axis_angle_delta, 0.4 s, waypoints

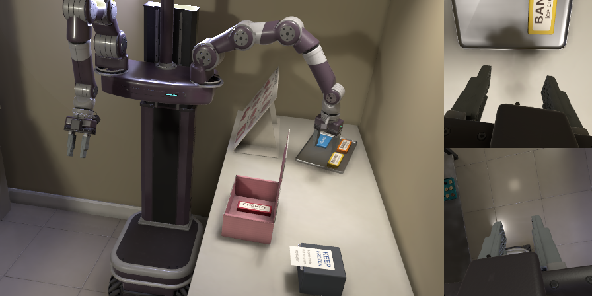R 403 -200 904, 49 -1 -87, -3 -100 0, 35. L 124 671 914, -13 5 -99, 49 87 -2, 66. Base. Camera 1683 392 1667, -88 -7 -46, -11 99 8

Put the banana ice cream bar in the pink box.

right position: 0.0 0.0 0.0; rotation: 0.93 0.15 -0.34 0.1
left position: -3.9 5.6 -0.6; rotation: 0.18 0.14 0.97 10.8
base: 0.0 0.0 -0.1
